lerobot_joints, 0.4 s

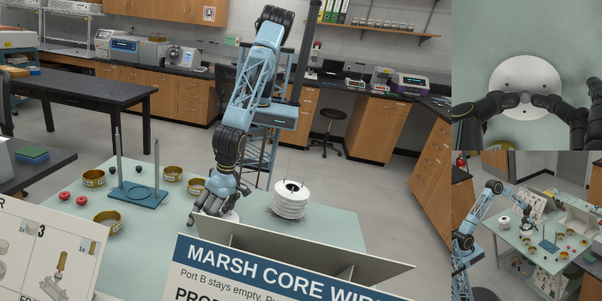R joints -11 50 -14 92 16 40 19, 790 14 23, 0 0 -100, 87 -49 0, 16, tips 0 -23 157, 30 107 170, 0 16 160, -30 107 170. Torso joints 517. Base. Camera 1526 151 619, -89 -17 -43, -24 96 11
{"j1.pos": -10.7, "j2.pos": 50.0, "j3.pos": -13.8, "j4.pos": 91.8, "j5.pos": 16.3, "j6.pos": 40.0, "j7.pos": 18.6, "grip.pos": 10, "thumb_x.pos": 0.0, "thumb_y.pos": -22.8, "thumb_z.pos": 157.4, "index_x.pos": 30.3, "index_y.pos": 107.3, "index_z.pos": 169.8, "middle_x.pos": 0.0, "middle_y.pos": 16.3, "middle_z.pos": 159.6, "ring_x.pos": -30.3, "ring_y.pos": 106.8, "ring_z.pos": 170.1, "t1.pos": 517.5, "forward.pos": 0.0, "left.pos": 0.0, "turn_left.pos": 0.0}

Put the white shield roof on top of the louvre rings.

{"j1.pos": -11.2, "j2.pos": 47.3, "j3.pos": -14.5, "j4.pos": 92.0, "j5.pos": 15.6, "j6.pos": 42.5, "j7.pos": 19.1, "grip.pos": 0, "thumb_x.pos": 0.0, "thumb_y.pos": -18.3, "thumb_z.pos": 155.4, "index_x.pos": 30.3, "index_y.pos": 97.2, "index_z.pos": 175.2, "middle_x.pos": 0.0, "middle_y.pos": 9.3, "middle_z.pos": 156.6, "ring_x.pos": -30.3, "ring_y.pos": 97.9, "ring_z.pos": 175.4, "t1.pos": 517.5, "forward.pos": -0.1, "left.pos": 0.0, "turn_left.pos": 0.0}
